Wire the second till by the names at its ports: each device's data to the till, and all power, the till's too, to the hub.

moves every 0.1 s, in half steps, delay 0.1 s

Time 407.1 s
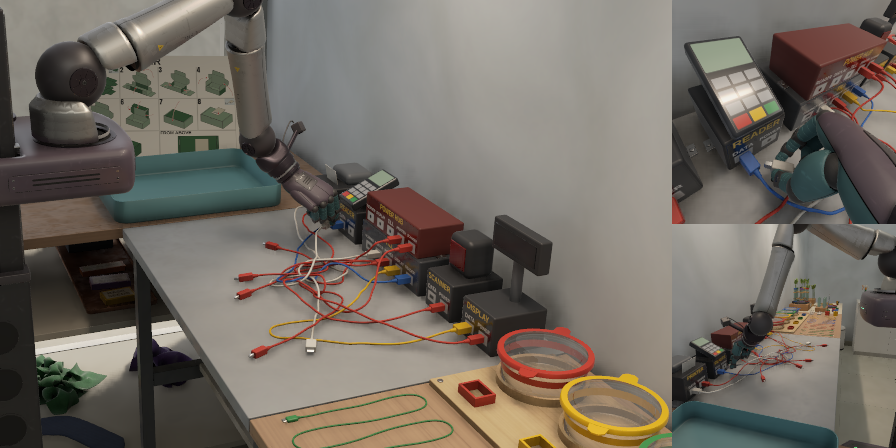C521 R501686744524591535583500444000t514537624i517558625m507545563r490543556l478542551e455560705

R544524431500522500500
R536526441
R526526454
R516526470500502500500
R506518483
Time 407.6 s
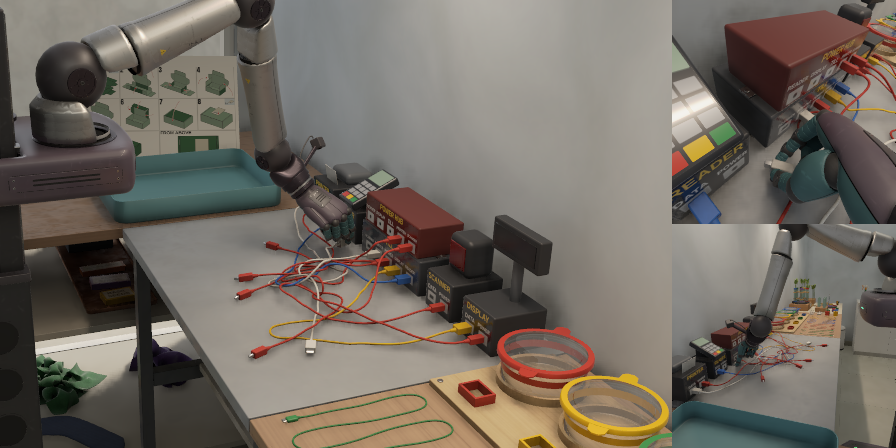C521 R509691731527591532575500434000t515536624i517558625m507545563r490543556l478542551e460564701

hold
hold
hold
Rt503512496i501489496
Rt501504499i500496499
Rt500499500i500501500
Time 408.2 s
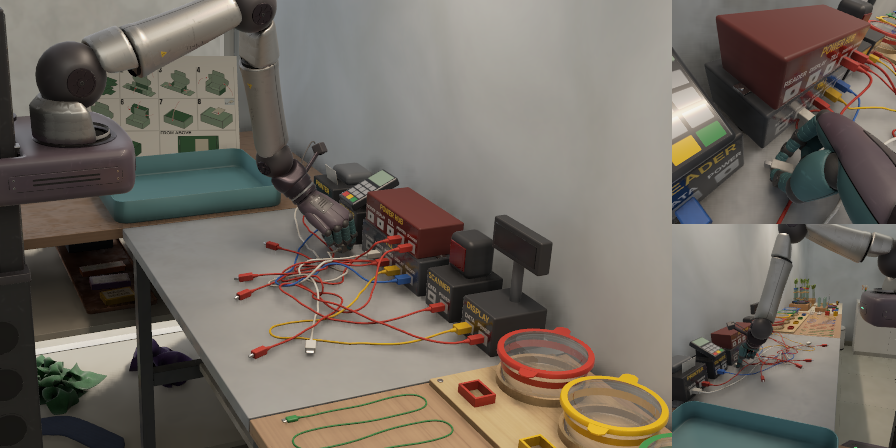C521 R510693730528591532575500434000t516536624i517558625m507545563r490543556l478542551e460566700

Rt500497500i500503500
Rt500496500i500504500
hold
Rt500497500m500499502r500499502l500499501
Ri499501500m500499505r500498504l501498503
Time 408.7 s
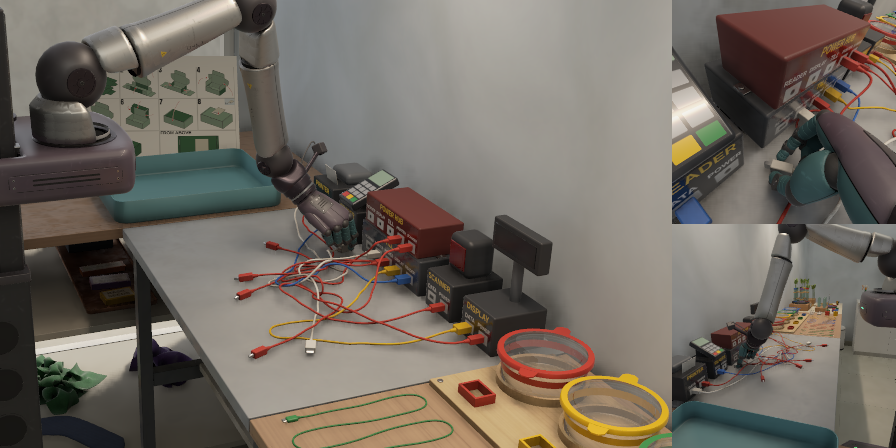C521 R510693730528591532575500434007t516532624i517562625m507545563r490543556l478542551e460566700

Rt500498500i499501500m500500506r500496505l501498506
Rm500499504r500498506l501498504
Ri499501500m500500502r500500504l500500502
Rm499500502r500501503l500500502
Rm499501503r500500502
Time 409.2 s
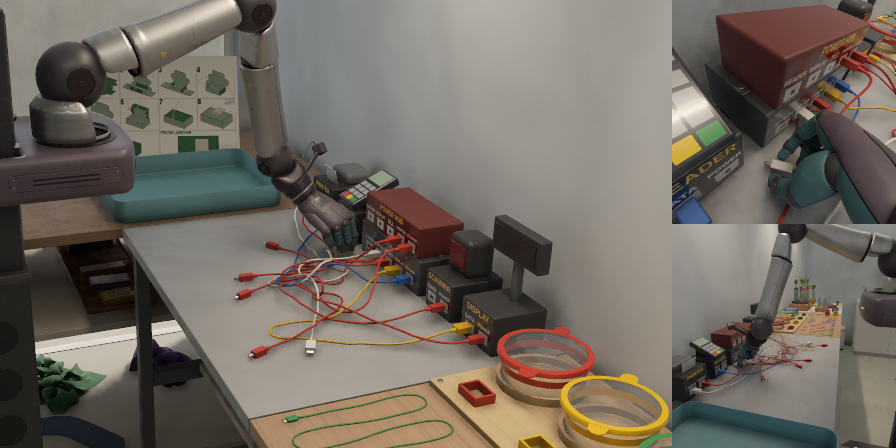C521 R510693730528591532575500434009t516530624i516564625m507544569r490540563l478539556e460566700

Rm500500502r500500502
Rm500500502r500500502l501500502
R499494497m500500502
R499484497
R496476499496500494500m500500502
R490474498489498485500
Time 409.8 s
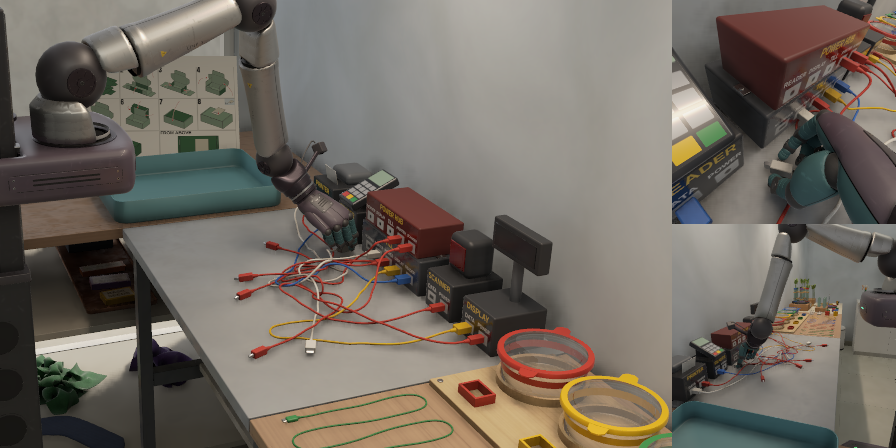C521 R509693730528591532575500434010t515530624i515565625m506544573r490541566l479539559e460565700

R483478500480496475500t500502500i500497499
R477488500474496468500t500506499i501493498m500500498r500500498l500500499
R473498503472496466500t500501500i500498500m500499500r500499500l500500501
R473504503471494463500t500504499i501496499m500500499r500500499l500500499
R478510500475496469500t499497501i499504501m500500502r500500501l500500501
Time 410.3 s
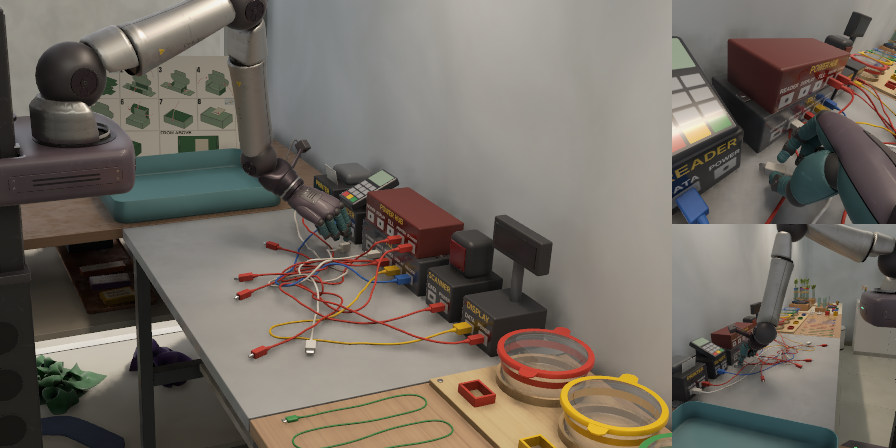C521 R507689730542589520575479437004t516533624i516560624m506544573r490541565l479539559e455567709

R487512499t500502500i500499500m500500501l500500499
R494514498t500506499i500495499m500500498r500500498l500500498
R499514497t500499500i500501500m499500500r500500501l500500501
R499512497m500500501r500500501
R501506496i499505501m500500502
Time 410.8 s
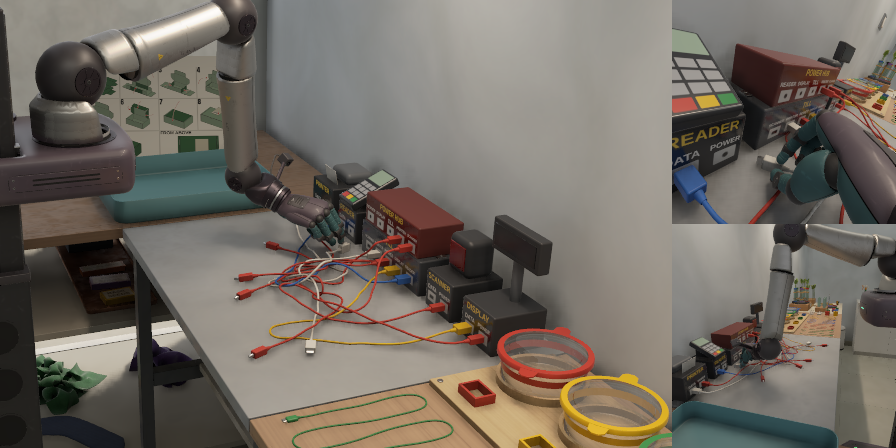C521 R505692730553584512572462442000t515536623i516558624m506544573r490540564l478539558e451575716

R505504493
R507504492i499502501
R510504491
R511502489
R511502489
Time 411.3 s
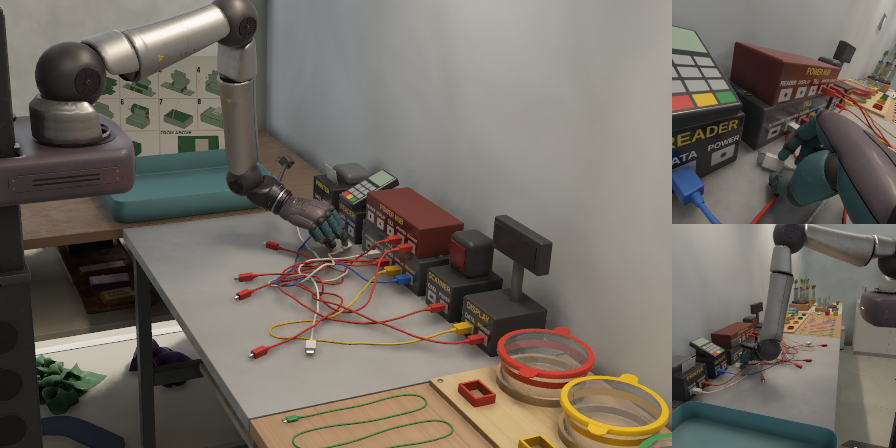C521 R506692729554584512572462442007t515532624i515564626m506544575r490540566l478539560e451576716

R509504488i500499500
R508502490i500498500
hold
R501500496
R499500497i500498500
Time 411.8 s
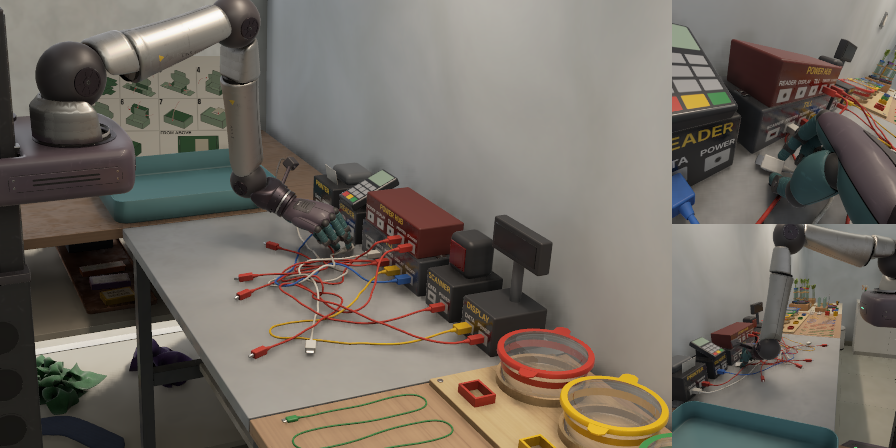C521 R508693728553584512572462442007t515531624i515564626m506544574r490540566l478539560e452576715

Ri500498500
hold
Ri500497499
R501500496505498504500
R505500493507498509500
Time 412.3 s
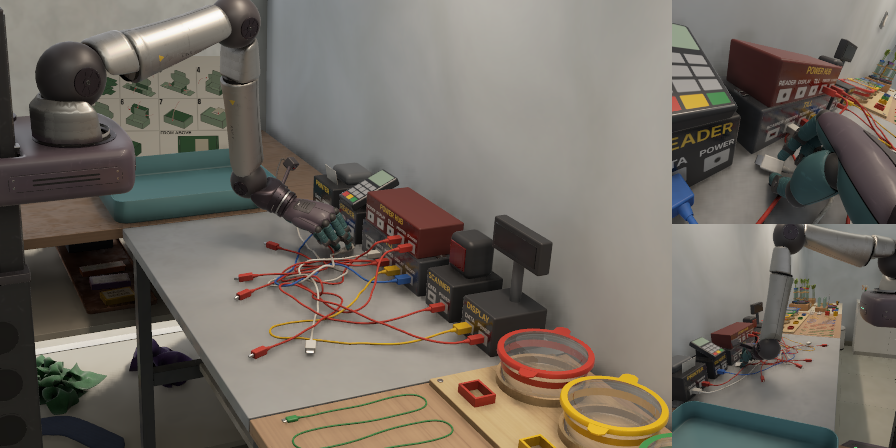C521 R508693728553584512572462442007t515531624i515563626m506544574r490540566l478539560e452576715

R508500490510500512500
R510500491513500516500
R511500489514500518500
R511500489517500522500
R511502489520500525500
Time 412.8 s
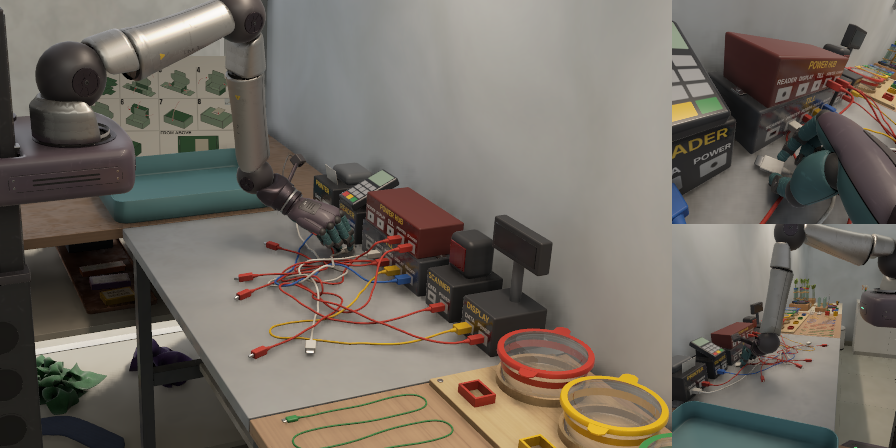C521 R509693727546587518575473440007t515531624i515562625m506544574r490540566l478539560e455572710

R509502488522500526500
R508502490520500525500
R505504491517500522500
R504504495511500515500
Ri500499499
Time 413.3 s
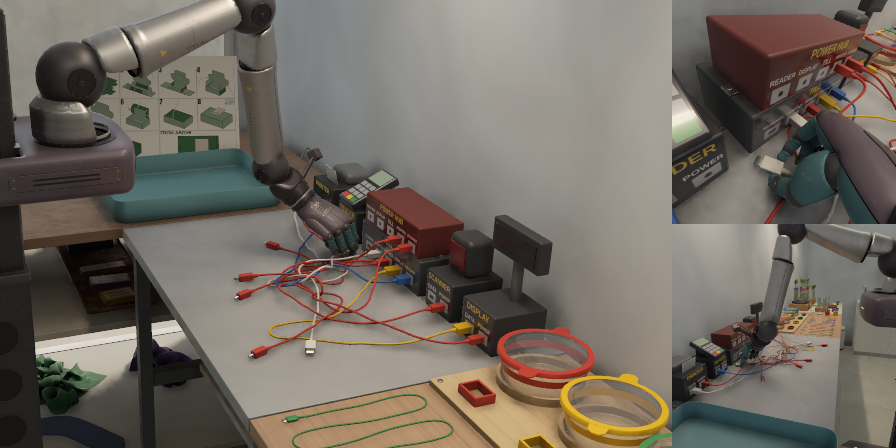C521 R511694725530590531578495437007t515531624i515562625m506544574r490540566l478539560e460566701

R499502497503500503500
Rt499501501
Rt500501500
Rt500505499i501496499m500500499r500500499l501500499
Rt500509497i501492498m500500497r500500497l501500497
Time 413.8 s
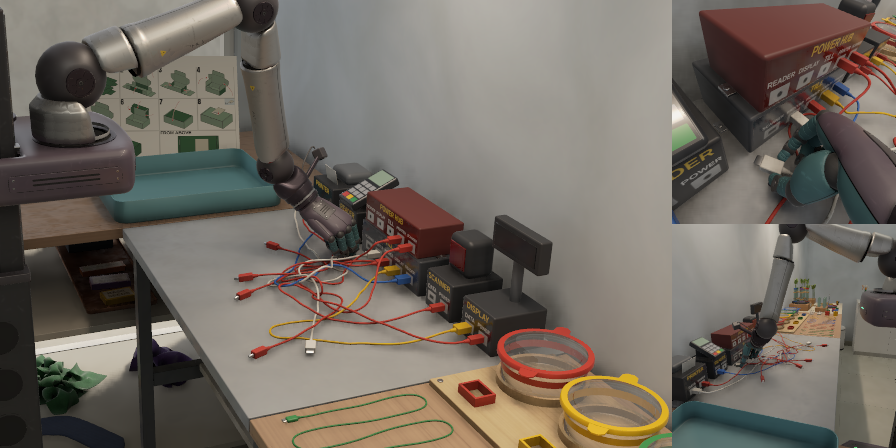C521 R511694725527590533578500437007t515531625i515562625m506544575r490540566l478539560e462566698

Rt500508497
Rt500509497i501491497m500500497r500500497l501500497
Rm500500497r500500497l501500497
Rm500500497r500500497
Rm500500497r500500497l500500498
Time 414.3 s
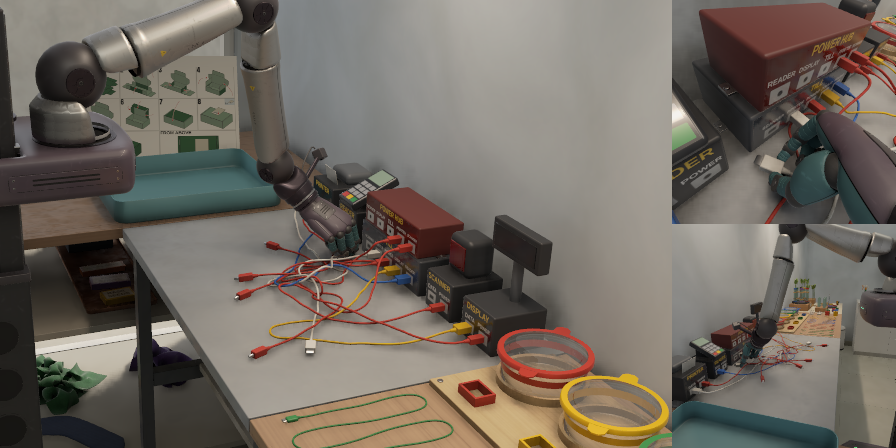C521 R511694725527590533578500437005t516532624i516560625m506544570r490540562l479539556e462566698

Rm500500497r500500497l500500498
hold
Rm500500497r500501497l500501498
hold
R499498497t500512497i502490497m500500497
R496488494t500515495i502486495m500500497r499501499l500501499
R494478489500502500500t500516495m500501498
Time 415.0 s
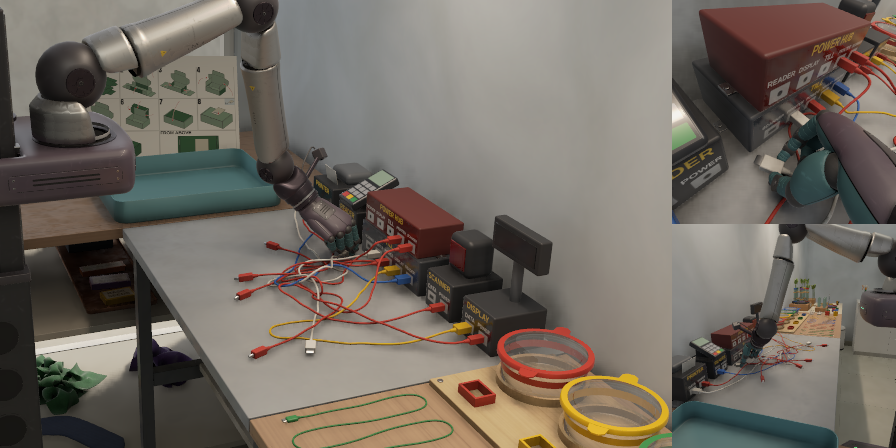C521 R510694725527591533578500437005t516532624i516560625m507544565r490541557l479540552e461566699

R494474487500510500500t500510497i501490497r499501499l500501499
R494480487500518500500t501505499i501494499r500501499l500501499
R495488490500522500500
R497494490500524500500r500501500
R499496491500526500500t501506498l500500501
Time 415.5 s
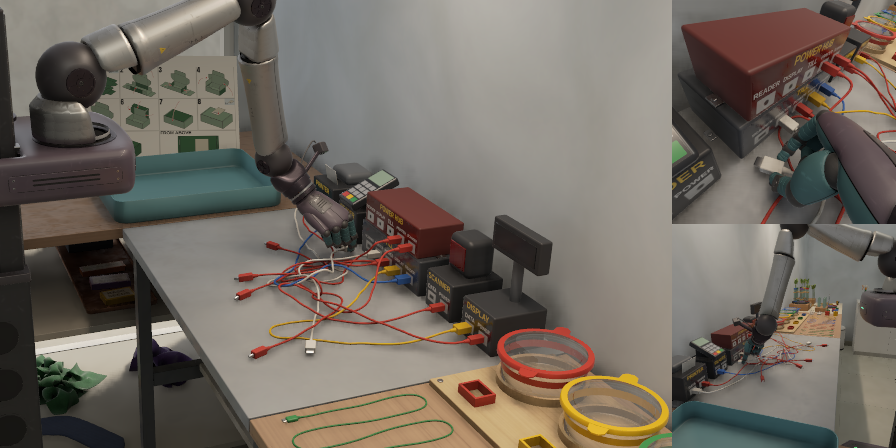C521 R510691723530591530571500430006t515532624i516561625m507545563r490542556l478542551e460563698

R499496491500526500500
R499496491500526500500
R499496491500526500500
R497496490500526500500
R499496491500526500500
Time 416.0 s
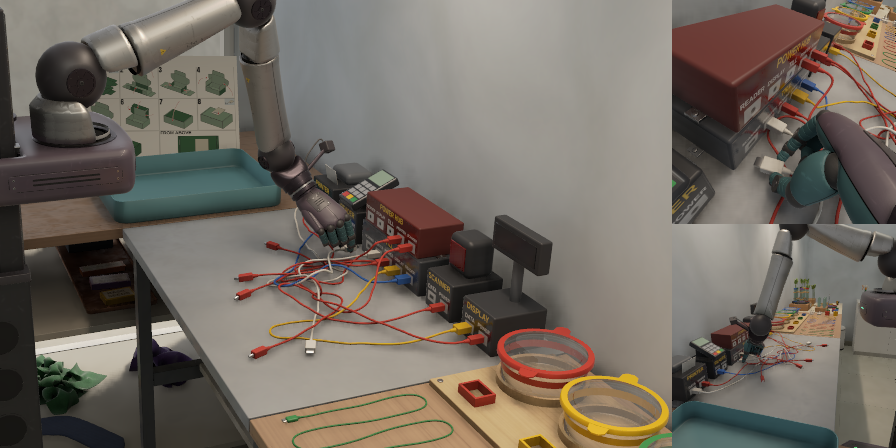C521 R510690721535591524557500418006t515532624i516561625m507545563r490543556l478542552e460564699

R499496491500526500500
R499496491500526500500
R499496491500524500500
R498496493500520500500
hold
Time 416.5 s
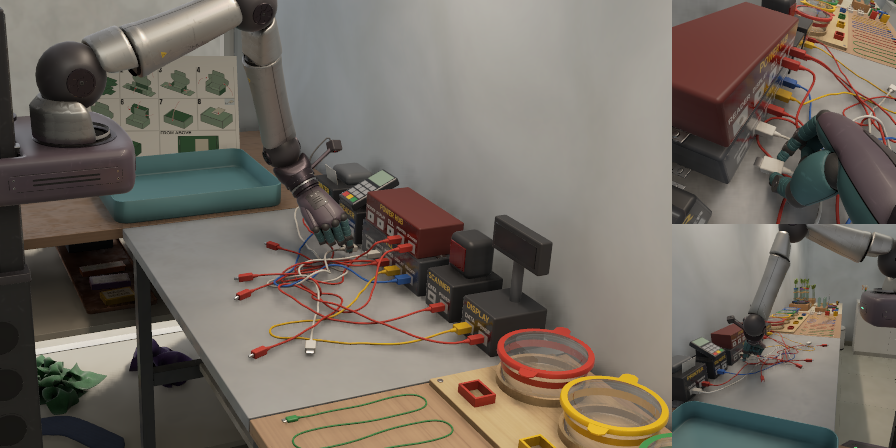C521 R510690720539591517541500409006t515532624i516561625m507545563r490543556l478542552e461565699

R500498496500506500500
hold
hold
hold
R506500500502504494500
R512500502504506491500
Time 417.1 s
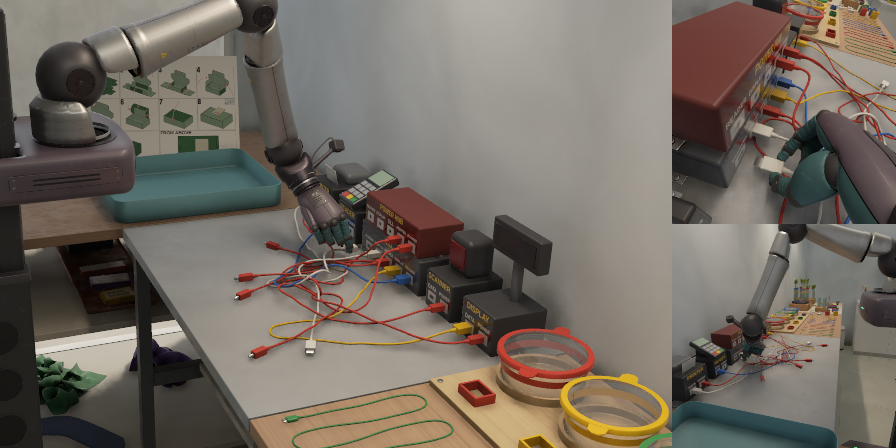C521 R510690719539591516537500407006t515532624i516561625m507545563r490543556l478542552e461566699

R519502507504506491500
R522500509504506491500
R522500509t502506499
R519500507
R511500504
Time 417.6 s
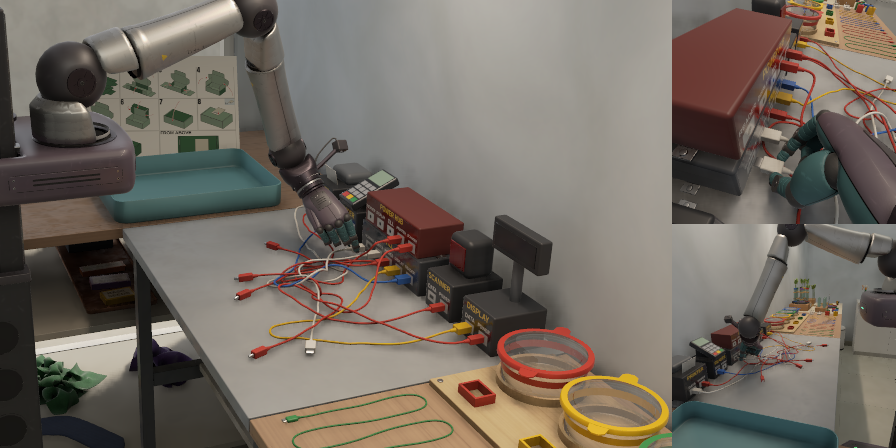C521 R514690721545588516533500406006t515532624i516561625m507545563r490543556l478542552e461569701

hold
R503498499
Rt502508498i501492497
Rt502510498i501490497l501500499
Rt502512497i502489496
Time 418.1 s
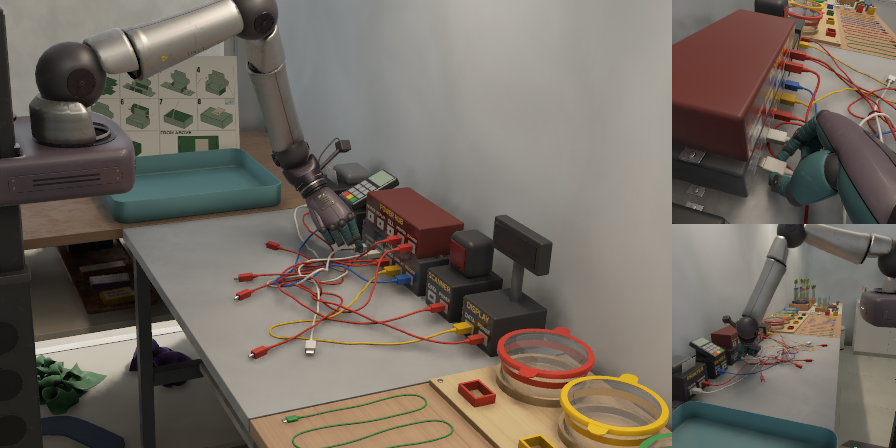C521 R515690722545588516533500406006t516532624i516561625m507545563r490543556l478542552e461570701

Rt502514496i502488496
Rt502515495i502486495
Ri502485495
Rt502515495
hold
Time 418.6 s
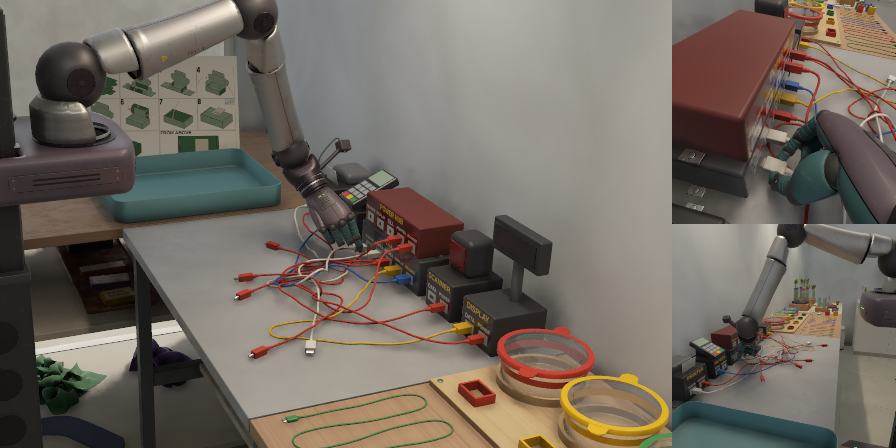C521 R516690722545588516533500406005t516533624i516560625m507545563r490543556l478542551e461569701

hold
hold
hold
hold
hold
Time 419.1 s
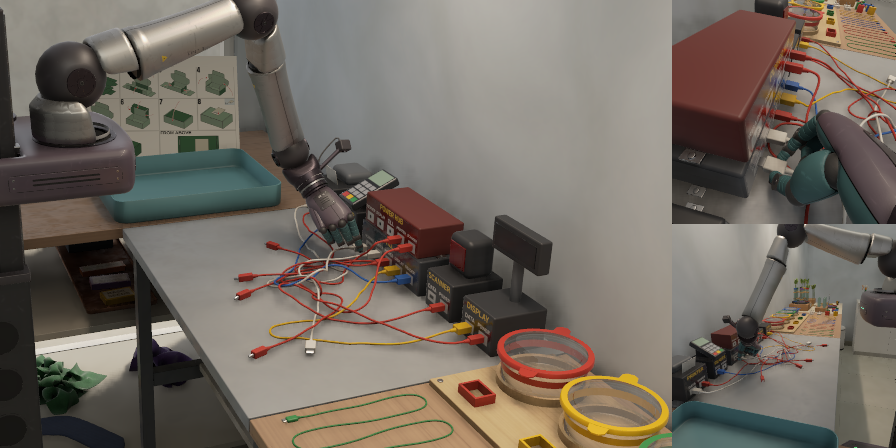C521 R516690722545588516533500406005t516533624i515561625m507545563r490543556l478542551e461569701

hold
R495498496
R490498494
R484500492
R480500490t501509497i502489496m500500499r500501499
R484500492t500504499i501493498
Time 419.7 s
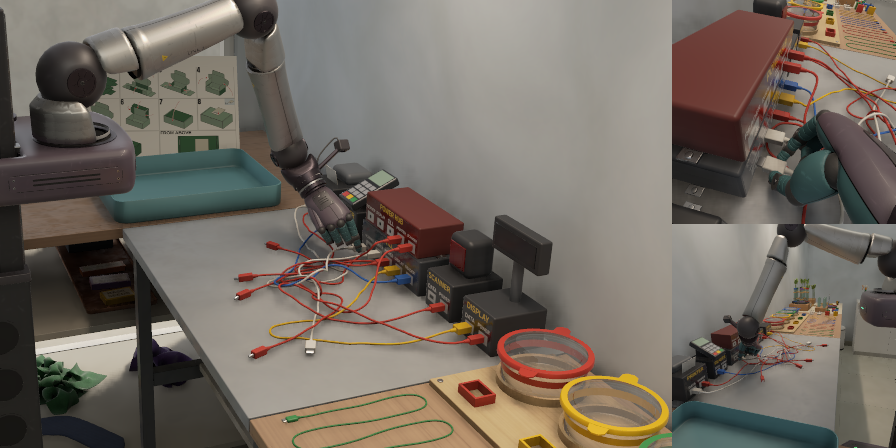C521 R514690721546588516533500406005t516533624i515561625m507545563r490543556l478542551e461569701

Rm499500500
Rt500506498i501494498m500500501
Rr500499501l500500501
hold
hold
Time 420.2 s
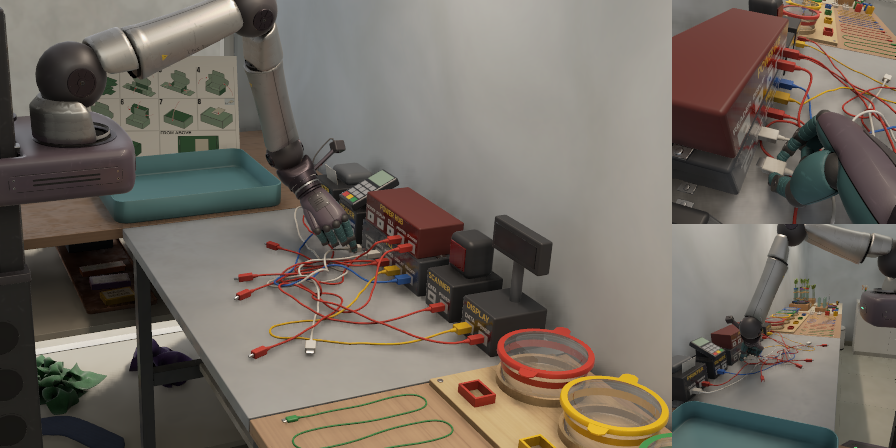C521 R513690720546588516533500406006t516532624i516560625m507545563r490543556l478542551e461568701

R501498498501498496500
R503498499503494493500
R508498501504494491500
R514498503504494491500
R518500505
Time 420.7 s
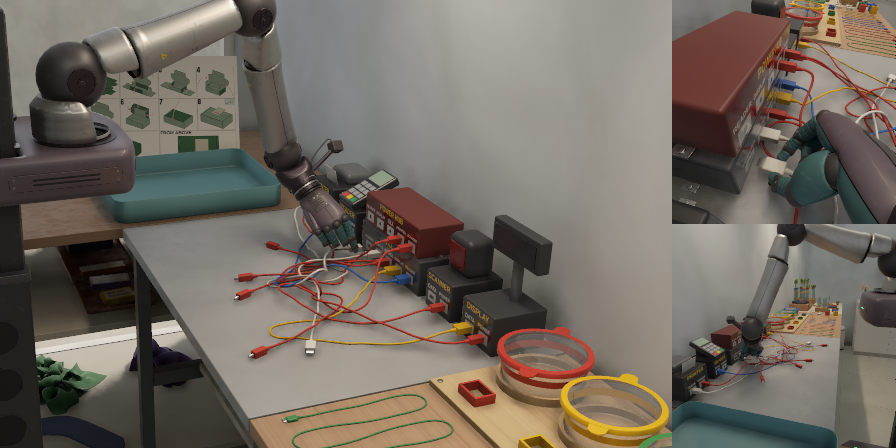C521 R513690721548586518535500406006t516532624i516560625m507545563r490542557l478542552e460568702

R516500504
R512498502
R506498500
Rt502508499i501492498
Rt503509498i501490497r500501499
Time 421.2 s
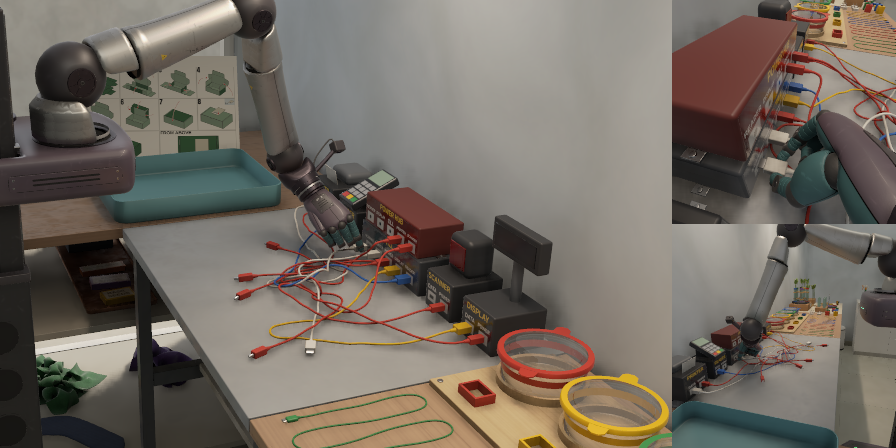C521 R516690722550585519536500407006t514532624i516561625m507545563r490542557l478542552e460569702

Rt504511497i502489496l500500499
Rt504513496i502487495
R504498501504502501500t505522492i504478491l501500500
R507496505504508506500t506532485i507469484
R509496505505512508500t506533485i507468484
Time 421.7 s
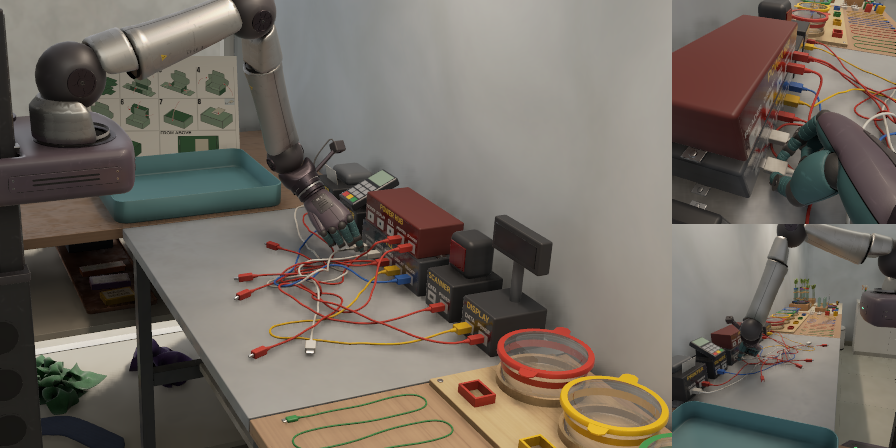C521 R516690722549585519536500407005t515533624i516560624m507545563r490543556l478542551e460569702

R509496505505512504500
R507498503504506500500
R507500503504500495500
hold
R507498503501496498500
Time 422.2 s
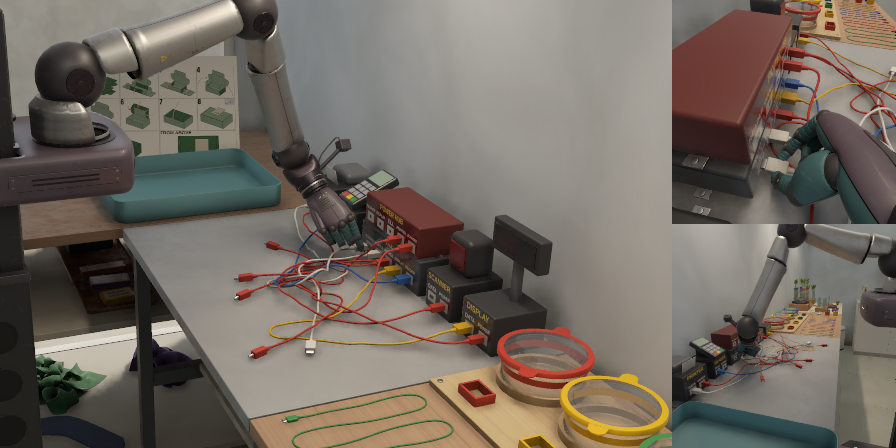C521 R516690722548585519531504405004t513534623i516560625m507545563r490543556l479542551e461570701

R507496503500498500500
hold
hold
R507498503t509531485i507468483m500500499
hold
hold
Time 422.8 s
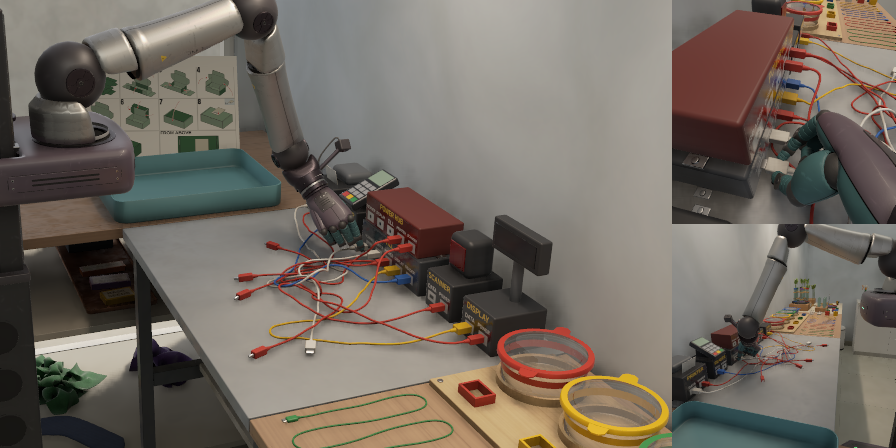C521 R516690722548585519532503405004t513534623i516560625m507545563r490543556l479542551e461570701

R509496504499504502500
R510496506498510506500
R510496508501516503500
R508500507501516496500
R507502503504506489500
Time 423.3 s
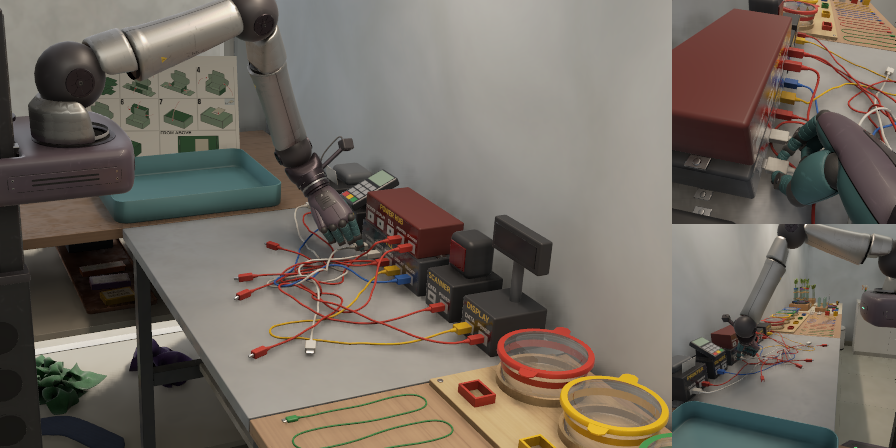C521 R517690723547587516527503404003t513535623i516561625m507545562r490543556l479542551e462571700

R508504501505496487500
R511500500503490493500
R513496499499492502500
R513494501t510531485
R512496502500500504500
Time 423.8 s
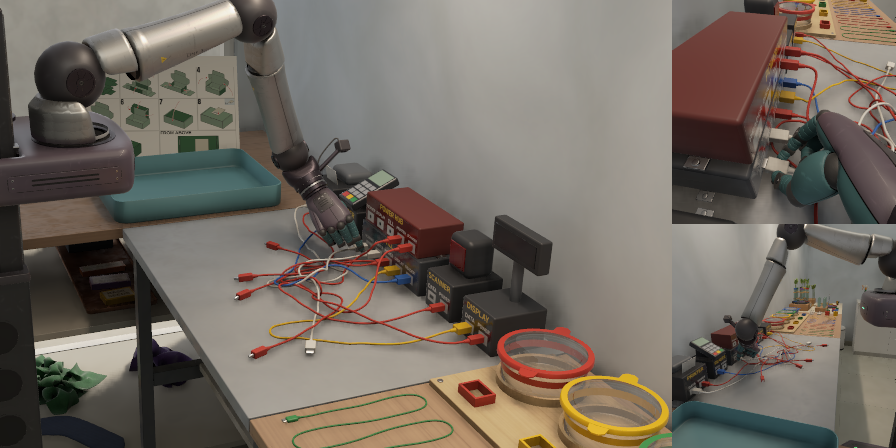C521 R517690723551584517527503404003t513535623i516561625m507545562r490543556l479542551e461571702

hold
R510496502500502500500
hold
hold
R510498502
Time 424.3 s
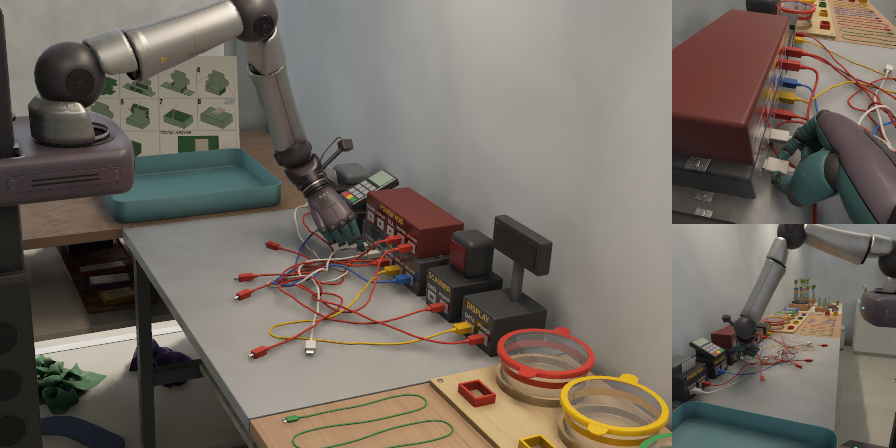C521 R517690723549586517527503404003t513534623i516561625m507545562r490543556l479542551e462571701

hold
R510498502502498501500
R513496501500496504500
hold
R511498504501504498500
R511500504504506491500t511531485
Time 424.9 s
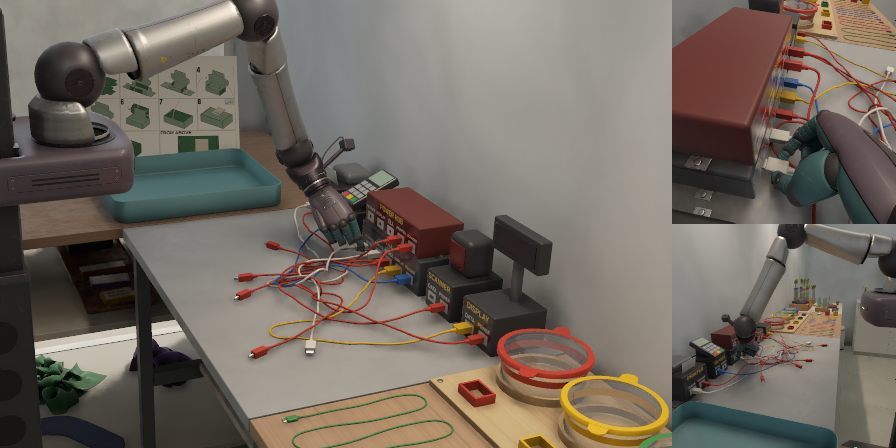C521 R517690723546587517528504404003t514534623i516561625m507545562r490543556l479542551e462570700

R510502502506500483500
R513502499506490485500
R516498498501484498500
R517494500496490509500
R518490503496500516500
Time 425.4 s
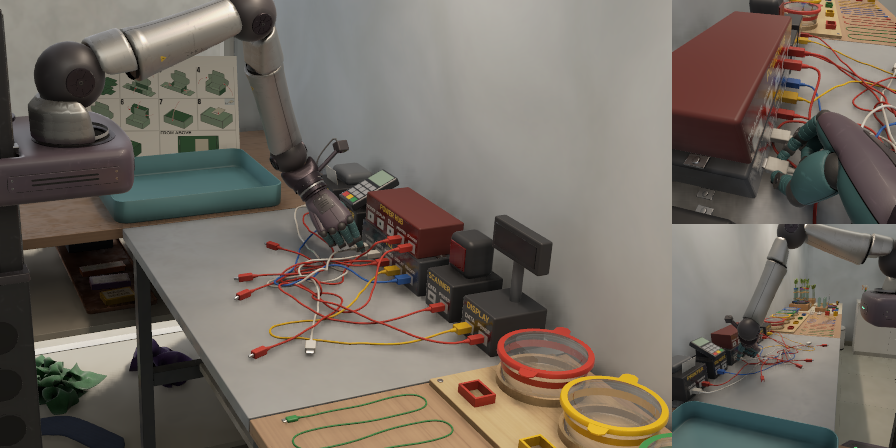C521 R517690723550584520532504405003t514534623i516560625m507545562r490543556l479542551e461571702

R517492506498508510500
R514496508501508498500t505532485
R513500505503506493500
R512500502503500493500
hold
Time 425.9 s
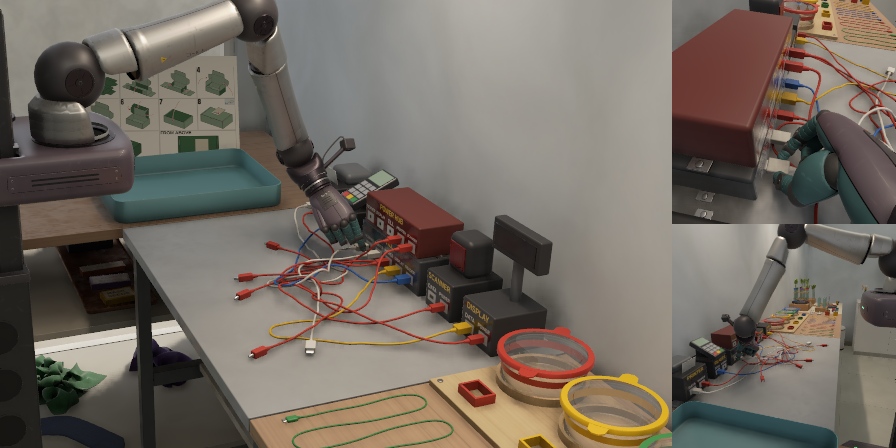C521 R517690723548586517528503404003t510535623i516561625m507545562r490543556l479542551e462571700

hold
Rt511531485
R510498506501498498500
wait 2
R510498506500504500500
R512496509499508502500
